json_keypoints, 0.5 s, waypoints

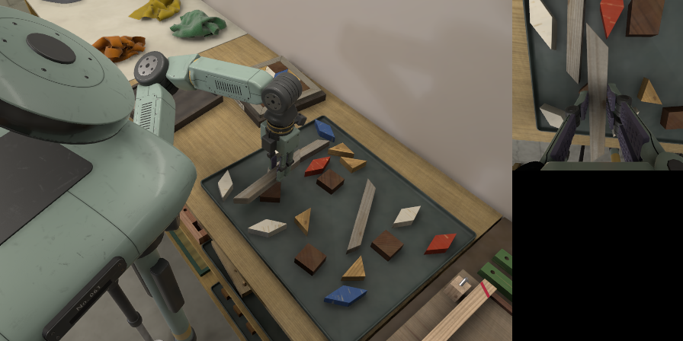R 529 -145 104, 0 -1 -100, -22 -97 1, 27. Base. Camera -65 -473 882, 54 36 -76, 55 -83 -1
{"arm": {"points": [528.9, -144.2, 224.4, 534.2, -122.4, 104.3, 523.8, -167.7, 104.6]}, "base": [0.0, 0.0, 0.000]}

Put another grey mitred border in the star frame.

{"arm": {"points": [583.3, 53.1, 224.4, 585.5, 63.1, 104.4, 581.3, 43.6, 104.4]}}
